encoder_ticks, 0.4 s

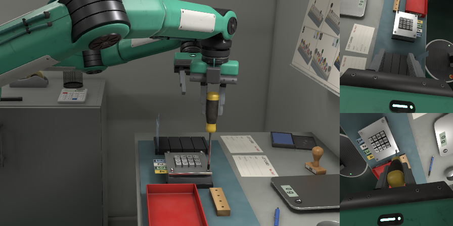R joints 117 10 -118 66 -56 81 152, 696 -36 218, 0 1 -100, 97 -24 0, 29. L joints 75 44 -57 77 112 -86 -58, 689 223 196, -1 -70 -71, -100 1 0, 52. Torso joints 490. Base. Camera 485 -1105 559, 10 95 -31, 100 -9 3
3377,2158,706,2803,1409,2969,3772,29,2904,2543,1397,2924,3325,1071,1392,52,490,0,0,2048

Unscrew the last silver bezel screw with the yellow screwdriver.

3349,2167,751,2799,1368,2997,3361,19,2905,2542,1397,2923,3325,1070,1392,52,489,0,0,2048
